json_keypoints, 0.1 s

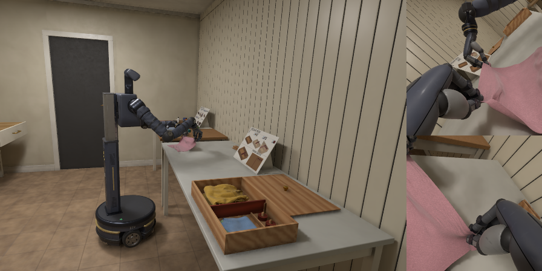R 609 -179 98, -3 9 -99, 91 41 1, 0, tips 15 43 124, 22 51 126, 2 48 126, -12 47 122, -28 49 109. L 596 51 97, 22 -61 -76, -1 78 -62, 0, tips 13 -45 123, 22 -50 126, 2 -50 127, -13 -47 122, -28 -49 109. Base. Camera -378 -2128 605, 47 86 -21, 88 -47 4
{"right": {"points": [613.1, -190.7, 217.3, 599.8, -183.4, 97.8, 618.1, -175.2, 98.0], "thumb": [15.1, 43.0, 123.9], "index": [22.2, 51.1, 125.9], "middle": [2.0, 47.8, 125.9], "ring": [-12.5, 47.0, 121.9], "little": [-28.0, 48.8, 109.5]}, "left": {"points": [570.2, 124.2, 189.0, 596.1, 59.3, 91.0, 596.3, 43.6, 103.4], "thumb": [12.9, -44.7, 123.3], "index": [22.0, -50.5, 125.7], "middle": [1.8, -50.0, 127.2], "ring": [-12.9, -46.7, 121.7], "little": [-27.8, -49.0, 109.3]}, "base": [0.0, 0.0, 0.000]}

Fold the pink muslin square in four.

{"right": {"points": [628.7, -188.2, 203.4, 616.0, -183.0, 83.7, 634.6, -175.0, 83.8], "thumb": [20.7, 78.6, 103.1], "index": [18.7, 26.6, 113.7], "middle": [5.6, 36.3, 119.5], "ring": [-12.5, 47.1, 122.0], "little": [-27.9, 48.8, 109.5]}, "left": {"points": [582.4, 122.7, 177.4, 612.0, 62.3, 77.5, 613.1, 46.4, 89.5], "thumb": [20.3, -79.3, 103.6], "index": [18.7, -27.7, 114.7], "middle": [5.5, -35.9, 119.2], "ring": [-12.9, -46.6, 121.7], "little": [-27.7, -49.6, 109.2]}, "base": [0.1, 0.0, 0.000]}
